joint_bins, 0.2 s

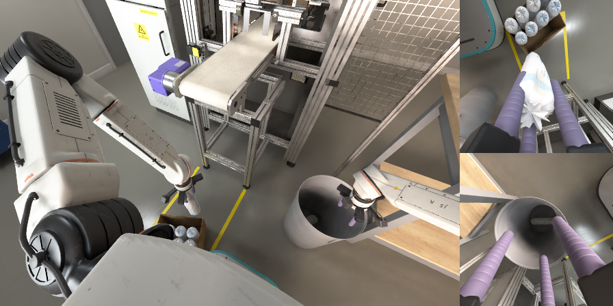R joints 92 46 58 103 49 83 -57, 570 -275 628, 6 -23 -97, -99 -11 -4, 78. L joints 126 58 0 135 -115 -50 -87, 324 366 598, 2 10 -99, 3 99 10, 43. Torso joints 615. Head 29 53. Camera 119 36 1364, 52 29 -80, 48 -88 0

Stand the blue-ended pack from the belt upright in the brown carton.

128 128 128 128 128 128 128 171 119 138 123 120 119 145 104 91 128 128 128
